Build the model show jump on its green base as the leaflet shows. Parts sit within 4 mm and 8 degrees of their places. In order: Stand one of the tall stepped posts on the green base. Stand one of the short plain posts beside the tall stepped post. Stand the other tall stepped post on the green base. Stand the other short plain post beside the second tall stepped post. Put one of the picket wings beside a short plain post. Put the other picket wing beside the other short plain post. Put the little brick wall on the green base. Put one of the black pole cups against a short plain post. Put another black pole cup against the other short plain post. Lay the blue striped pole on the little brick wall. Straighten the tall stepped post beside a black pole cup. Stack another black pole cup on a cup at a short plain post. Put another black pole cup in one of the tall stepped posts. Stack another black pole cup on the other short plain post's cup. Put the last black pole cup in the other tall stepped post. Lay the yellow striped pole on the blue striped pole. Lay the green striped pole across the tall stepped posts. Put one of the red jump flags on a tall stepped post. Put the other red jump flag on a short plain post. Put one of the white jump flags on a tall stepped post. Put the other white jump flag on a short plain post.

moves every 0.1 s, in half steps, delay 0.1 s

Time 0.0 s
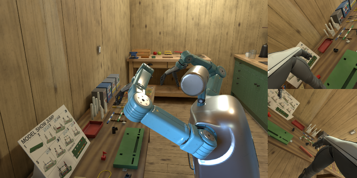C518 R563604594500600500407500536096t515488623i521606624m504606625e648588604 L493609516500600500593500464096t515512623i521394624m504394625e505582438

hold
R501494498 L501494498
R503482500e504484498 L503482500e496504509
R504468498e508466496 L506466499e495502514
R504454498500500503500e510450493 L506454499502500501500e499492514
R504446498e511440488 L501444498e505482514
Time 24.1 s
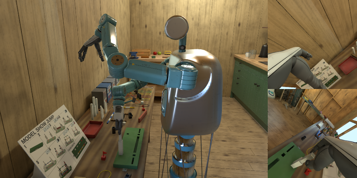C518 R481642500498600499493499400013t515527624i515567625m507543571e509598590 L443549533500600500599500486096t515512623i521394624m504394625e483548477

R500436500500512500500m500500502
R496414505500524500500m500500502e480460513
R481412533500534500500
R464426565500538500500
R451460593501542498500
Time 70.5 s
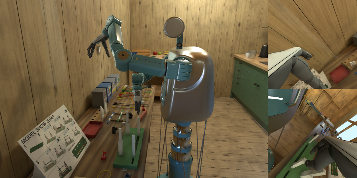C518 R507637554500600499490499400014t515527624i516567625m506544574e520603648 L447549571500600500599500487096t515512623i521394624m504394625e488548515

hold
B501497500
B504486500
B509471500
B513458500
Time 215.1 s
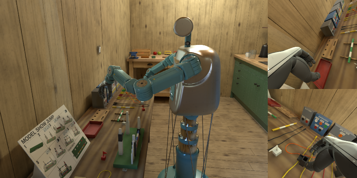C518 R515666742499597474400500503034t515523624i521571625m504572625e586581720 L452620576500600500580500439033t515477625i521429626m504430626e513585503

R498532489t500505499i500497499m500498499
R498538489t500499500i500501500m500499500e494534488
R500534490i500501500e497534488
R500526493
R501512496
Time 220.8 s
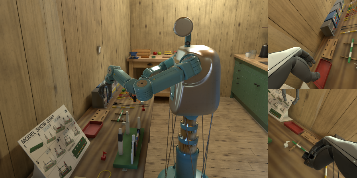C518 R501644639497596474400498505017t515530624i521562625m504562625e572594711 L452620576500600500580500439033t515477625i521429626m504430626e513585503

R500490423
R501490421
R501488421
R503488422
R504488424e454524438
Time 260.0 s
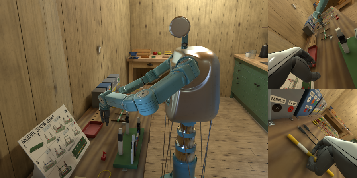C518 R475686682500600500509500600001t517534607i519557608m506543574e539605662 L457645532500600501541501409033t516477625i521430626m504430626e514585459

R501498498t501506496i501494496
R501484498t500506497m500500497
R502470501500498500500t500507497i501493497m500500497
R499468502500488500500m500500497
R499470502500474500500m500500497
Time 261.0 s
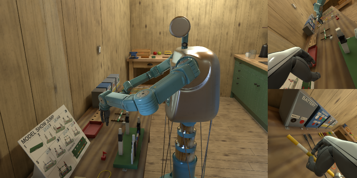C518 R475673682500600501461499592001t518534606i519556608m506544565e549599677 L457645532500600501541501409033t516477625i521430626m504430626e514585459

R500466500500430500500
R503470500500436500500m500501499
R500474500498444499500
R499480502498458499500
R499486502500472500500
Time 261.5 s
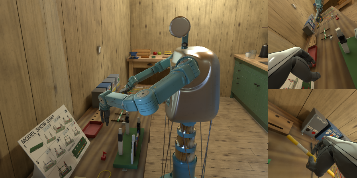C518 R475666682500600501417500555001t518534606i519556608m506544563e560589688 L457645532500600501541501409033t516477625i521430626m504430626e514585459

R500494500500486500500
hold
hold
hold
B500504500
B500515500
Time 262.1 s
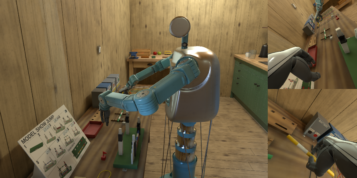C518 R475664682500600501412500547001t518534606i519556608m506544563e561587690 L457645532500600501541501409033t516477625i521430626m504430626e514585459

B500530500
L499502494500500500500 B501544499
B501553499
B500555499
B500551500
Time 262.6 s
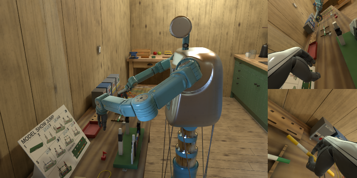C518 R473664665500600501412500548001t518534606i519556608m506544563e559587672 L454645515500600500541500409033t516477625i521430626m504430626e512585442

B500543500
B501530500
B501513499
hold
L501498506
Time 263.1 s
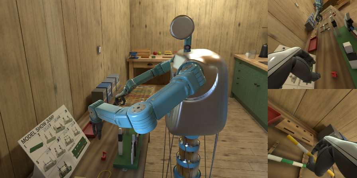C518 R470664644500600501412500548001t518534606i519556608m506544563e557587652 L451645494500600501541501409033t516477625i521430626m504430626e509585422

hold
hold
hold
hold
R500482500500496500500
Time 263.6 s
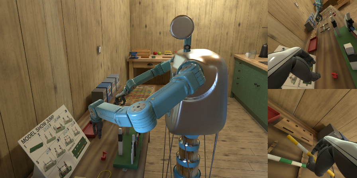C518 R470664646500600501412500548001t518534606i519556608m506544563e557587653 L451645495500600500541500409033t516477625i521430626m504430626e509585423

R500462500500488500500
R500444500500472500500
R500434500500456500500
R501426496500448500500
R503426490500446500500
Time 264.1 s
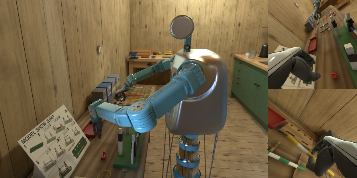C518 R470654646500600501405500530001t518534606i519556608m506544563e560581656 L451645496500600500541500409033t516477625i521430626m504430626e509585423

R507428478498446499500
R509434467498446499500
R512444454500446500500
R516456445500446500500
R518468436498444499500
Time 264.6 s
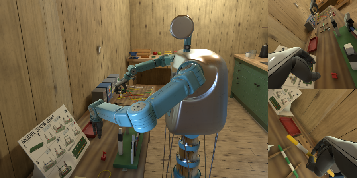C518 R472636639500600501402500482001t518534606i519556608m506544563e565572660 L451645496500600500541500409033t516477625i521430626m504430626e509585423

R518478432498444499500
R518488429498446499500
R519494427500446500500
R519496427500446500500
R519496427500446500500e472506491
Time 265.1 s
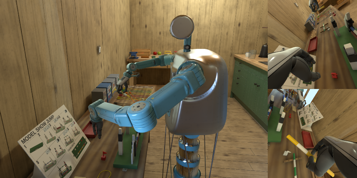C518 R477631621500600500422500437001t518534606i519556608m506544563e562572659 L451645496500600500541500409033t516477625i521430626m504430626e509585423

R521496428498446499500
R521496428498446499500
R519496427500446500500
R519496427500448500500
R519496427501448498500
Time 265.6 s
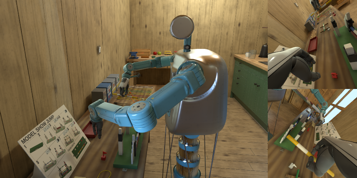C518 R483629602499600500462500408001t518534606i519556608m506544563e553575656 L451645496500600500541500409033t516477625i521430626m504430626e509585423

R519496427501446498500
R519496427498446499500
R519496427498448499500e445508464
R521498428500448500500
R518496429500446500500
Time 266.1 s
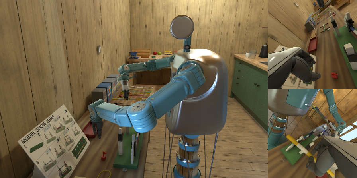C518 R488628582500600500510500400001t518534606i519556608m506544563e539579647 L451645496500600500541500409033t516477625i521430626m504430626e509585423

R519496427500446500500
R519496427500448500500
R519496427501448498500
R521496428501446498500
R519496427500446500500e448498426
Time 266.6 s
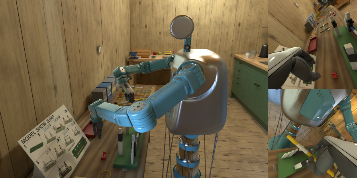C518 R493627563500600500556500417001t518534606i519556608m506544563e524582633 L451645496500600500541500409033t516477625i521430626m504430626e509585423

R519496427500448500500e450494423
R519496427500448500500
R519498427500448500500
R519504427500446500500
R520514430500448500500
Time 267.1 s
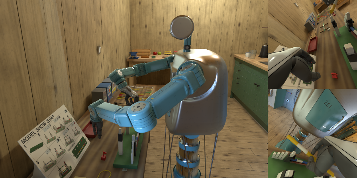C518 R498627544500600500588500453001t518534606i519556608m506544563e512581611 L451645496500600500541500409033t516477625i521430626m504430626e509585423

R519530434500460500500
R517546440499472502500
R513562452499484502500
R509574467e510528460
R506580482500500500500e512530474
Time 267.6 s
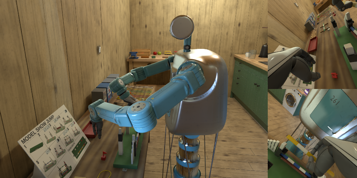C518 R503636527500600500599500485001t518534606i519556608m506544563e509585590 L451645496500600500541500409033t516477625i521430626m504430626e509585423

R503580492e513532482
R500568497
R498546499
R500524500
hold
